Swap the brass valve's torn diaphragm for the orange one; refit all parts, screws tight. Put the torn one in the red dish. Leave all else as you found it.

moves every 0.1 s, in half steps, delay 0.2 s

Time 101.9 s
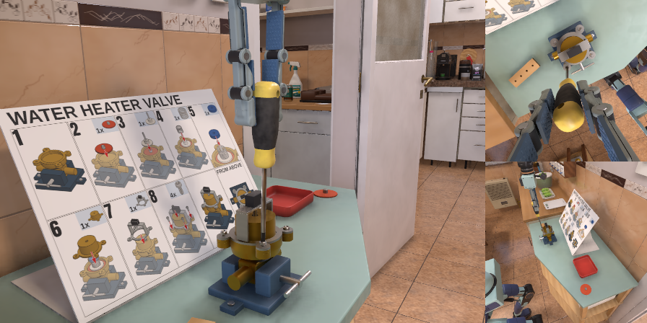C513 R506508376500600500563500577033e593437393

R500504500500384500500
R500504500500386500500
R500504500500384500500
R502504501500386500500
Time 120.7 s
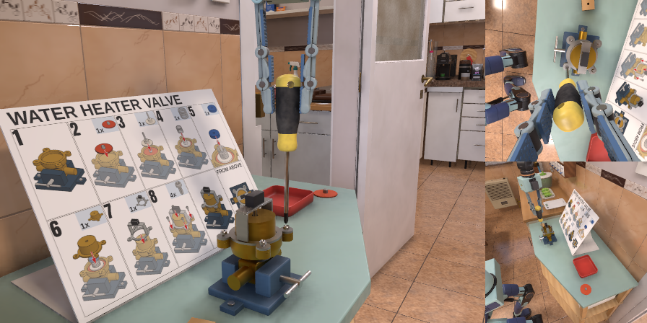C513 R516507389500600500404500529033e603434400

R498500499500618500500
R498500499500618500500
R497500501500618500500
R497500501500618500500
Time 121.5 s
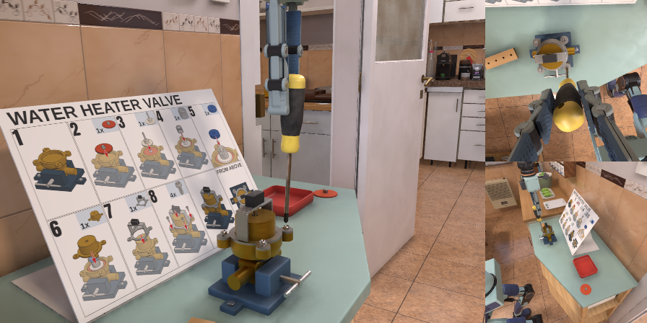C513 R515507389500600500549500587033e603434396

R501498503500616500500
R501498503500618500500
R501500503499618502500
R499500502499610502500
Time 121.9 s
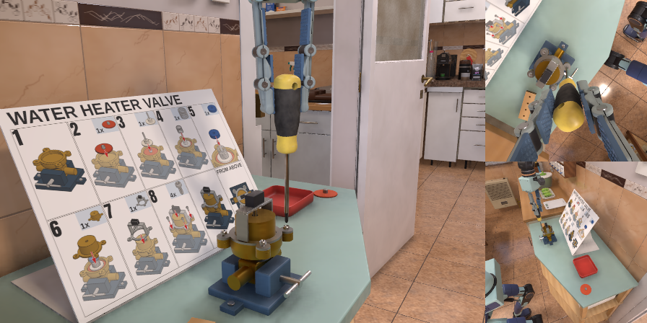C513 R515507390500600500599500515033e603434395

R502500501500566500500
R500500500500524500500
hold
hold
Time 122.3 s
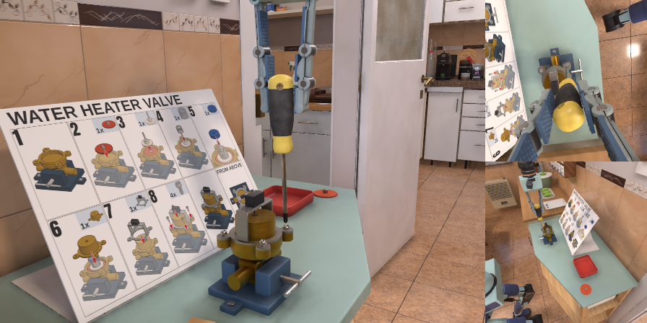C513 R515507390500600500588500453033e603434394

R502500501501536498500
R503504499501568498500
R501510498
R500514500500498500500
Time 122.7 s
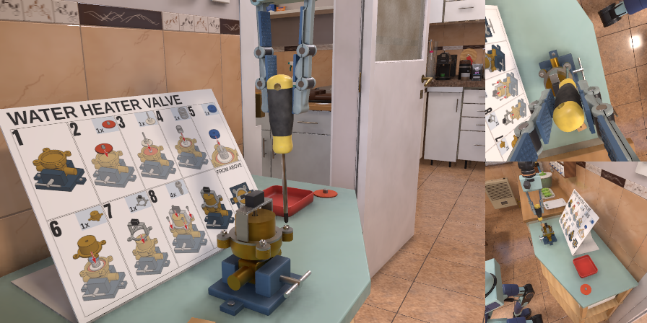C513 R515507390500600500578500437033e603434394

R499510502500446500500
R498504499500406500500
R498504499501388498500
R498504499501386498500
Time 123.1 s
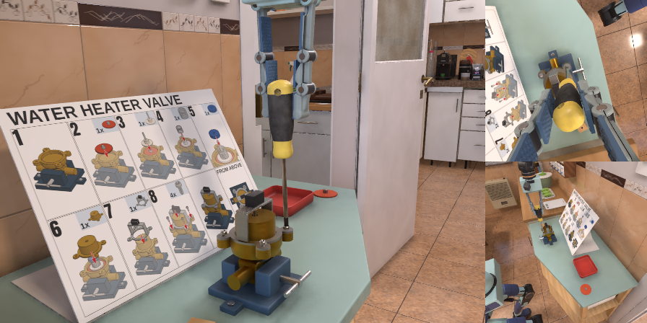C513 R515509390500600500587500451033e603434393

R498504499498386499500e496502514
R498504499498386499500
R498504499498384499500
R501504498500384500500
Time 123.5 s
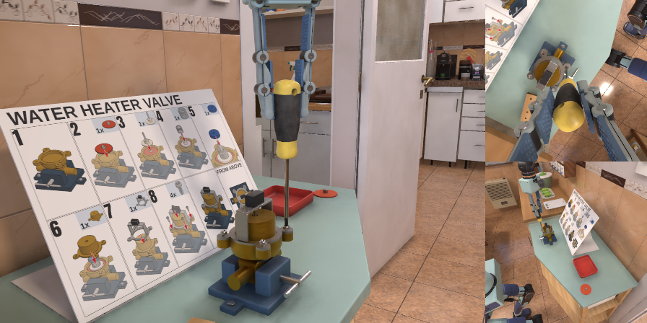C513 R515509389500600500594500533033e602434395

R501504498500384500500
R501504498500386500500
R501504498501384498500
R501504498501386498500
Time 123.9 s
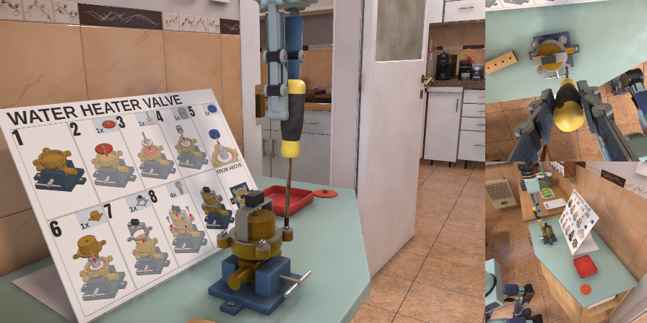C513 R515509389500600500535500594033e603434397

R502504501498386499500
R502504501498384499500
R502504501500384500500
R500504500501386498500
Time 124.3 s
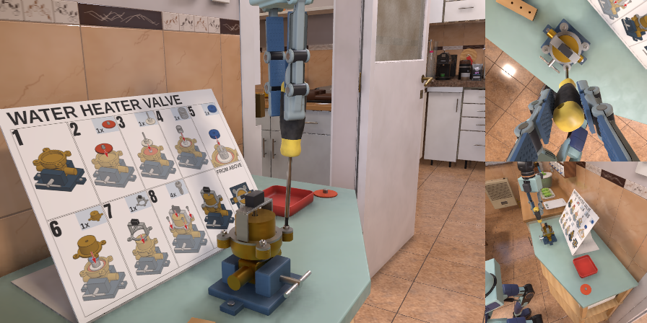C513 R516509389500600500451500587033e603434398

R502504501501386498500
R502504501498384499500
R501504503498384499500e499502517
R501504503500384500500
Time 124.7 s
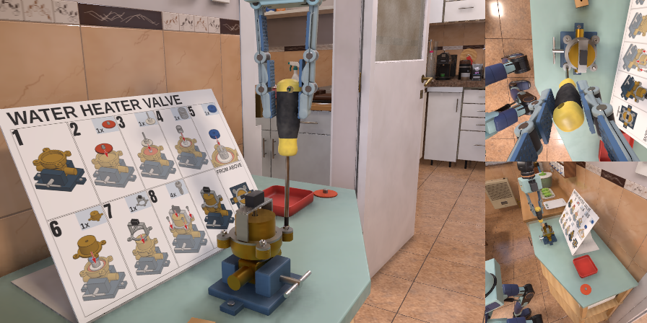C513 R516509389500600500402500520033e603434399

R501504503498384499500
R501502503500392500500
R499494502501432498500
R500486500501484498500
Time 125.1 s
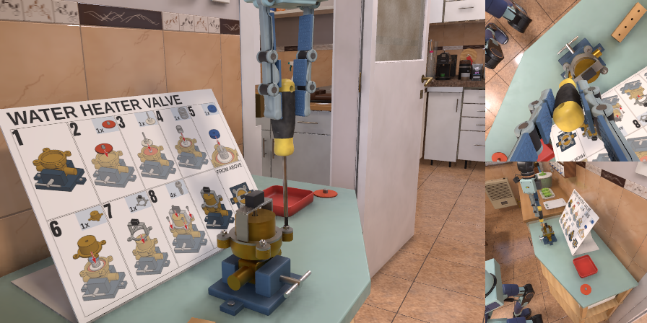C513 R516509389500600500421500438033e603434402

R501488498500546500500
R499494497500594500500
R501498498500612500500
R498500499502618501500
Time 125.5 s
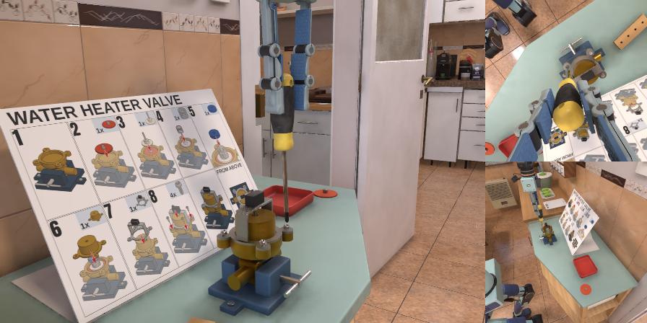C513 R516507389500600500417500444033e603435402

R499500497502616501500
R499500497500616500500
R498500499500616500500
R498500499500616500500
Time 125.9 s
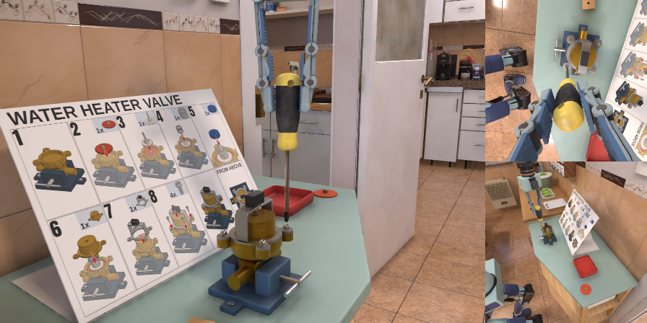C513 R516507389500600500404500529033e603434400

R498500499500618500500
R498498499502616501500
R497498501502618501500
R499500502500616500500
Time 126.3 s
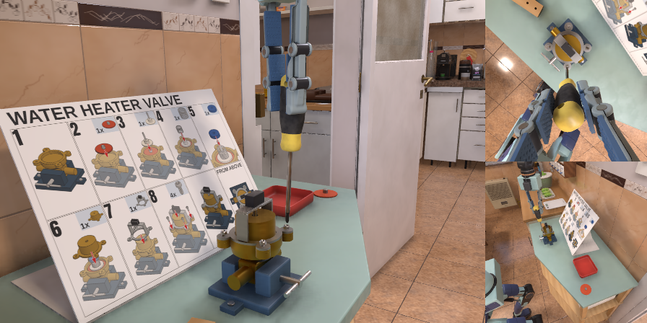C513 R516507389500600500463500593033e602434398

R499500502500616500500
R499500502500618500500
R499500502500618500500
R499500502502618501500
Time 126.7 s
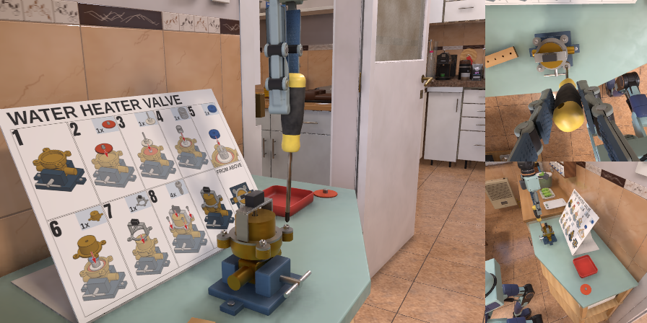C513 R515507389501600500549500587033e602434396

R499498502502616501500
R501498503500616500500
R501500503500618500500
R502500501502608501500
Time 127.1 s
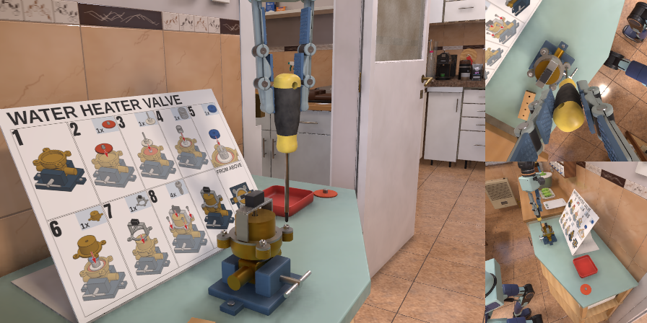C513 R515507389500600500599500515033e602434395

R500500500502568501500
R500500500500522500500
hold
hold
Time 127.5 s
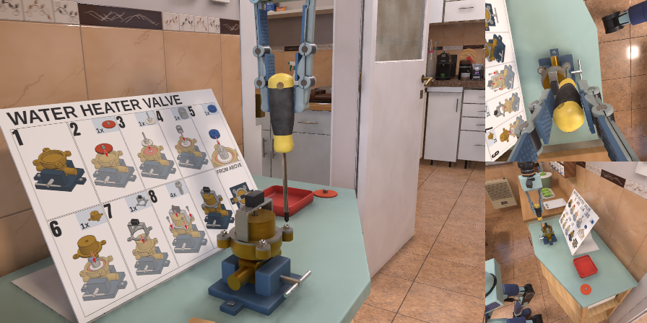C513 R515507390500600501589500454033e603434394

R502500501499538502500
R502504501499568502500
R502510501500544500500
R500514500500498500500
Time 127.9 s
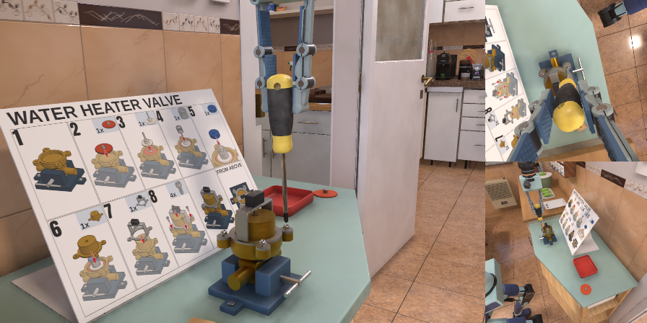C513 R515507390500600500578500437033e603434393

R498508499500444500500
R498504499500406500500e497502512
R496504498500388500500
R498504499500384500500
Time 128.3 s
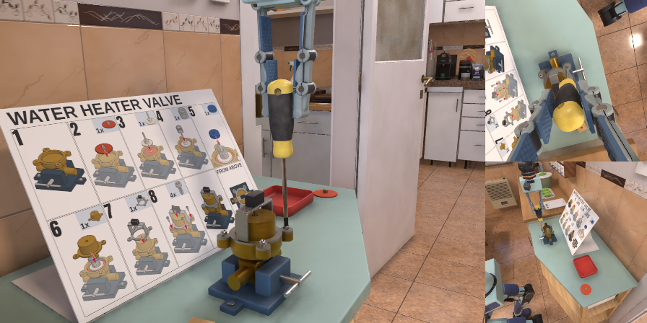C513 R515509390500600500587500450033e603434393

R499504497500384500500
R499504497500384500500
R499504497498384499500
R499504497498384499500
